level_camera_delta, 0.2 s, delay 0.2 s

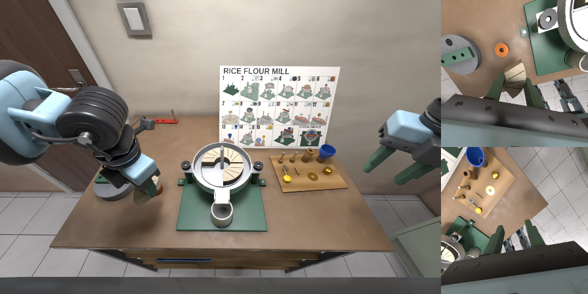R 341 274 185, 0 100 0, 85 0 -53, 44. L -184 348 192, -2 100 2, 86 3 -50, 40. Base. Head 0 47. Camera 475, 0 73 68, 100 0 0

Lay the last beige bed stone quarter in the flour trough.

R500500500 L544479514501561500494 E500499
